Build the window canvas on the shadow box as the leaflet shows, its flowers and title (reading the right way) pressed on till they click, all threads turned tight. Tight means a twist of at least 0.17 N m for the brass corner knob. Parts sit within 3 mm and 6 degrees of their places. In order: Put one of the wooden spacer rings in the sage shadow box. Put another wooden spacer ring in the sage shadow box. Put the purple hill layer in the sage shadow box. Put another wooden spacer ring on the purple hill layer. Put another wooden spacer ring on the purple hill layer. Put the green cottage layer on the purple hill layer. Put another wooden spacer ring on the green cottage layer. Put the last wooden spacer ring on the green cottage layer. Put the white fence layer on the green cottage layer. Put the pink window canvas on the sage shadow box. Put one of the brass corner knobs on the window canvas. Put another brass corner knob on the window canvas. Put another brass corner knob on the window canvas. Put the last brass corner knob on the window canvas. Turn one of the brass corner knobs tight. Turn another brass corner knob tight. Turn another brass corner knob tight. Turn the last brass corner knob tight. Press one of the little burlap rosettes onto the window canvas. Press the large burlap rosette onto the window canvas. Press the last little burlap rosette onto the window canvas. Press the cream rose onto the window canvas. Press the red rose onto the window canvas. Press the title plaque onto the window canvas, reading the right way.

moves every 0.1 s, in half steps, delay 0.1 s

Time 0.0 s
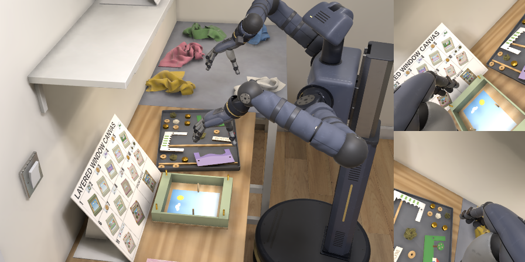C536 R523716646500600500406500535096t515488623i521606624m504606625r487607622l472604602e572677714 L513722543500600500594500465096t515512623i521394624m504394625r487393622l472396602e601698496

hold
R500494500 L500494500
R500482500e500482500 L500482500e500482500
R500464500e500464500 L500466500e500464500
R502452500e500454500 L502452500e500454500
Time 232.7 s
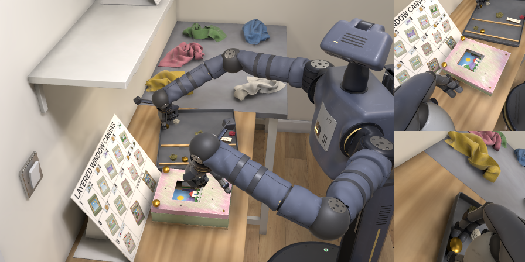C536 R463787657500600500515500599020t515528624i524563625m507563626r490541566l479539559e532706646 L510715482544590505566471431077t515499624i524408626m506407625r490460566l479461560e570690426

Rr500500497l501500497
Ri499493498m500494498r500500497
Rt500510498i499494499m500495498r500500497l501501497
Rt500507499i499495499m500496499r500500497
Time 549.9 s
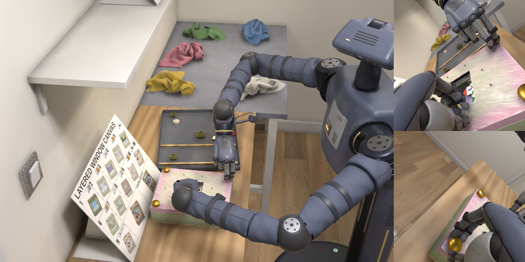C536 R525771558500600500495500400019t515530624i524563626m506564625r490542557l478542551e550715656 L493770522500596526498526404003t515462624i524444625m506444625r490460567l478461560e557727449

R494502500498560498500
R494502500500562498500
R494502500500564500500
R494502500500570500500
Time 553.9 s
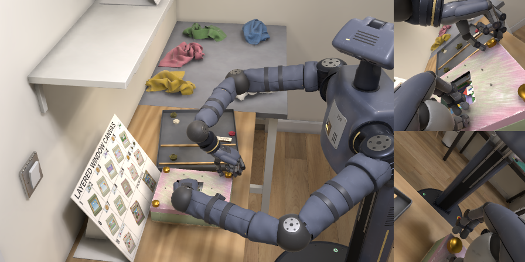C536 R525771558500600500600500506032t515523624i524570625m506570625r490540566l478539559e534716621 L493770522500596526498526404003t515462624i524444625m506444625r490460567l478461560e557727449

Rt500504500i500495500m500496500
R496504500t500504500i500495500m500496500
Ri500496500m500496500
Rt500501500m500496500
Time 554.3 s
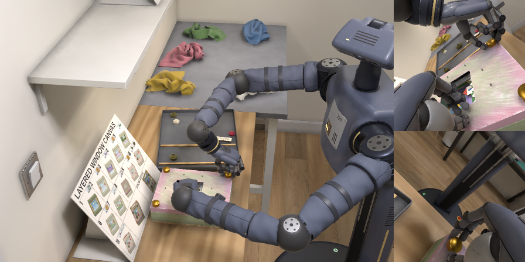C536 R525771558500600500600500506022t515528624i524564626m506565625r490540566l478539559e534716621 L493770522500596526498526404003t515462624i524444625m506444625r490460567l478461560e557727449

R496502498500502500500t500502499m501500500
R496502500500504500500t501507498i499497499m500499499r500500498l501500498
R496502500500510500500t501509498i499496499m500498499r500500497
R496502500500536500500i499496498l501501497e506500529
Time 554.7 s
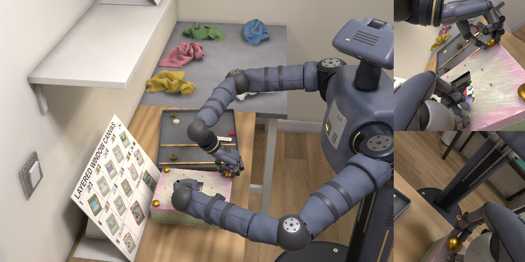C536 R525771558500600500600500504020t515529624i524563626m506564625r490540565l479539558e534716621 L493770522500596526498526404003t515462624i524444625m506444625r490460567l478461560e557727449

R496502500500564498500t501509498i499494498m500496499r500500497
R496502500500582498500t501509498r500500497l501500498
R496502500500590500500l500500498e525504574
R496502498498594500500t502510498m500496499r500500497l500500498
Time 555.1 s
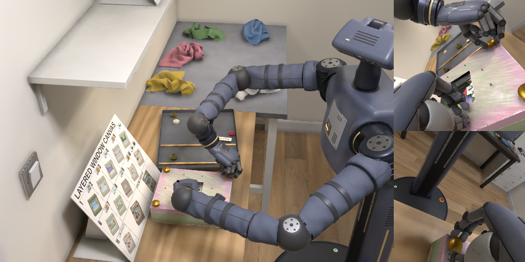C536 R525771558500600501590500457018t514530624i524563625m506563625r490540561l479540555e537717630 L493770522500596526498526404003t515462624i524444625m506444625r490460567l478461560e557727449

R496502500498594500500m500496498l500500498
R494502500498592500500r500501497l500501498e537492573
R494502500500590500500l500501498
R496502498498584500500
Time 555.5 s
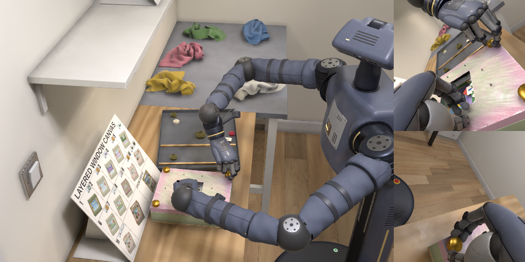C536 R524771558500600500543500410018t515530624i524563625m506563624r490541558l479541553e544717647 L493770522500596526498526404003t515462624i524444625m506444625r490460567l478461560e557727449

R496502498498578500500i499493498r500501498l500501499
R494502500498570498500
R494502500500564498500
R496502500500560500500r499502499l500500499
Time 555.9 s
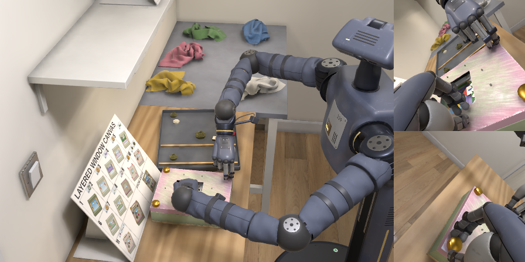C536 R525771558500600500489500401018t515530624i525563625m506563624r490542556l478542551e550714656 L493770522500596526498526404003t515462624i524444625m506444625r490460567l478461560e557727449

R496502500500560500500
R494502500500562500500e502506502
R494502500500564500500
R494502500500570500500
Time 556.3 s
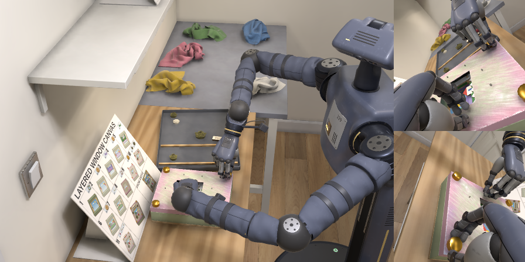C536 R525771558500600500447500415018t515530624i525563625m506563624r489543556l478542551e552714658 L493770522500596526498526404003t515462624i524444625m506444625r490460567l478461560e557727449

R494502500500576500500
R494502500500576500500
R494502498500570500500e473524454
R494502498500544500500
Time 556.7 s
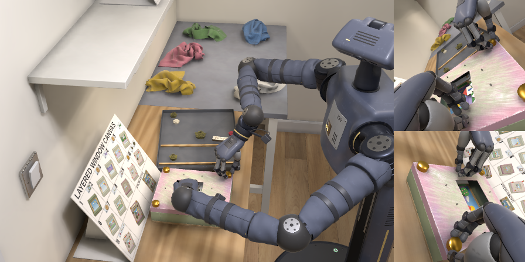C536 R525771558499600500411499454018t515530624i525563625m506563624r489543556l478542551e549720652 L493770522500596526498526404003t515462624i524444625m506444625r490460567l478461560e557727449

R494502500500516500500
Rt503511497m499497499
R494502500
Rt502508498i499496499m500498500 Lt499519503
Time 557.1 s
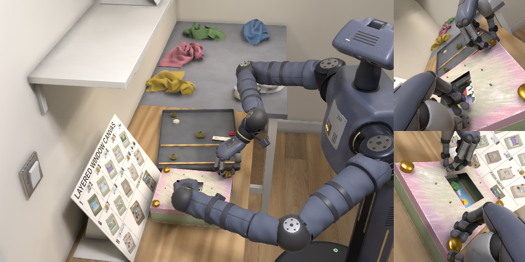C536 R525771558499600499406499466018t515530624i525562625m506563624r489543556l478542551e547722648 L493770522500596526498526404003t515462624i524444625m506444625r490460567l478461560e557727449

Rt500503500i499499500m501499500
R494502498500498498500t499499500i500501500m501501500
R494502498500494498500t499498500i500502500m500503500
R496500500500488500500t500497500i500503500m500504500
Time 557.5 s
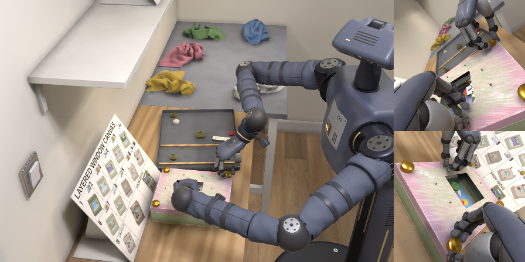C536 R524771558500600500406499465021t515527625i524563625m507563625r489543556l478542551e547722648 L493770522500596526498526404003t515462624i524444625m506444625r490460567l478461560e557727449

R496500500500460500500t500497500i500505500m500505500
R498502500500430498500t500496500i500506500m500504500r500498504l501499504
R496502500500418498500t500498500l500499503e523462546
R496502500500418500500i499502500m500502501r500498507l501498505
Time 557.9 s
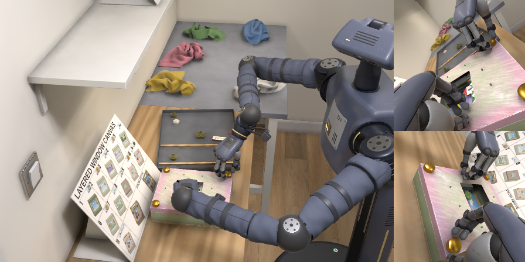C536 R525771558500600500424500435030t515524625i525569625m506569625r490542558l478541553e550719654 L493770522500596526498526404003t515462624i524444625m506444625r490460567l478461560e557727449

R496502498500424500500r500500504l500499502
R496502500498430500500r500500504
R496500500498434498500l500500502
R496500500498436498500r500500502
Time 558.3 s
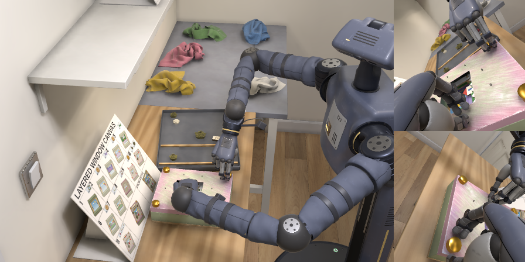C536 R524770558499600500469500405032t515523625i524570625m506570625r490541563l478540556e551712658 L493770522500596526498526404003t515462624i524444625m506444625r490460567l478461560e557727449

R496502498500432500500r500500502
R496504498500428500500l501500502
R496504498500418498500r500499501
R496502498500408498500 Lt499518504
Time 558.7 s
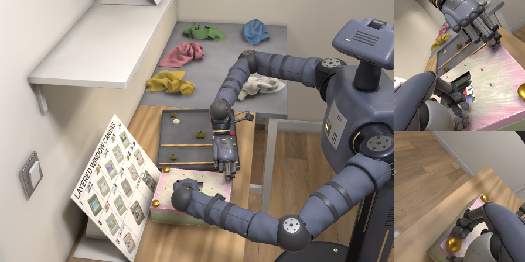C536 R524770558500600500519500402032t515523625i524570625m506570625r490541565l478539558e548713654 L493770522500596526498526404003t515462624i524444625m506444625r490460567l478461560e557727449

R496502496500400500500l500500501e459512427
R498502498500394500500
R496502500502392500500e460498411
R496504500502394500500
